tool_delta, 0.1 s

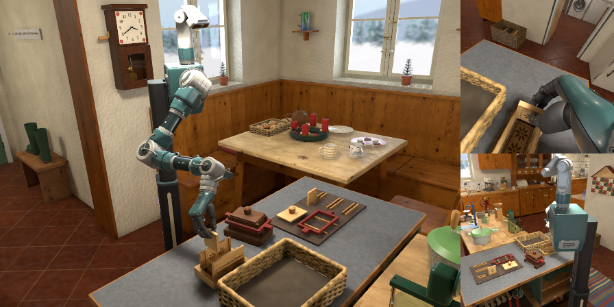R -94 661 1020, 28 93 -25, -71 2 -70, 6, tips 14 36 124, 24 57 125, 6 57 126, -10 43 56, -22 42 51. Base. Camera 1632, -1 35 94, 100 4 0

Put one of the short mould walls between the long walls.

R498515504498500503494t501511497i499495498m500494497r500500500l501499501
